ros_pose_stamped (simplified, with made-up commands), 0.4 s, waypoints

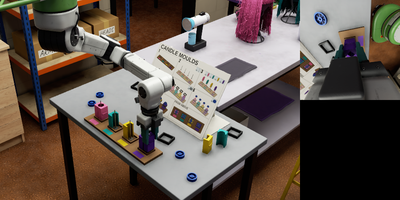R 566 -189 945, 0 0 -100, -100 0 0, 37. Base. Camera -291 -1131 1944, 57 62 -54, 74 -67 0
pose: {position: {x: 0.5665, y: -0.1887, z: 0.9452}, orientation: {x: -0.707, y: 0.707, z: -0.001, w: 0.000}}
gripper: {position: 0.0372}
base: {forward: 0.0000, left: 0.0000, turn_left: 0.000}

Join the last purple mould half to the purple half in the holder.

pose: {position: {x: 0.5662, y: -0.1855, z: 0.9407}, orientation: {x: -0.707, y: 0.707, z: -0.001, w: 0.000}}
gripper: {position: 0.0275}
base: {forward: 0.0002, left: 0.0000, turn_left: 0.000}
